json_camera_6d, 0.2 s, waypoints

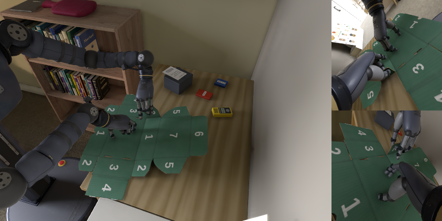R -190 97 902, 0 69 73, 87 -35 33, 65, tips 15 5 124, 24 87 125, 6 83 124, -10 40 66, -21 39 60. L -91 -11 946, 17 72 67, 22 -69 69, 20, tips 16 -48 122, 21 -107 124, 3 -60 120, -13 -81 122, -27 -90 109. Base. Camera 1505, -1 -70 -71
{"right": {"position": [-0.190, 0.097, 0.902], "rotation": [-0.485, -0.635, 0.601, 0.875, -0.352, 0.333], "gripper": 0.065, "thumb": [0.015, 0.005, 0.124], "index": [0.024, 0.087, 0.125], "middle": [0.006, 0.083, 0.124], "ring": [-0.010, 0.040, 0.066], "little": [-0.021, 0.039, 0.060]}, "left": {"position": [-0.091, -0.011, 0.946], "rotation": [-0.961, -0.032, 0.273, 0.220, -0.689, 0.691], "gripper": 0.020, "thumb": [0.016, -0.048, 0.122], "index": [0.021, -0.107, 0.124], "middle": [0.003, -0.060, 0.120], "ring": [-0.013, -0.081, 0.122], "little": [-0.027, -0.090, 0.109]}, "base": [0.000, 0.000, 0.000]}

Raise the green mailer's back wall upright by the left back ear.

{"right": {"position": [-0.190, 0.115, 0.914], "rotation": [-0.479, -0.635, 0.606, 0.877, -0.325, 0.353], "gripper": 0.073, "thumb": [0.015, 0.006, 0.124], "index": [0.024, 0.091, 0.125], "middle": [0.007, 0.098, 0.126], "ring": [-0.010, 0.040, 0.066], "little": [-0.021, 0.039, 0.060]}, "left": {"position": [-0.098, -0.010, 0.951], "rotation": [-0.963, -0.041, 0.267, 0.220, -0.694, 0.686], "gripper": 0.005, "thumb": [0.022, -0.064, 0.114], "index": [0.021, -0.109, 0.124], "middle": [0.004, -0.048, 0.116], "ring": [-0.013, -0.081, 0.122], "little": [-0.027, -0.091, 0.108]}, "base": [0.000, 0.000, 0.000]}
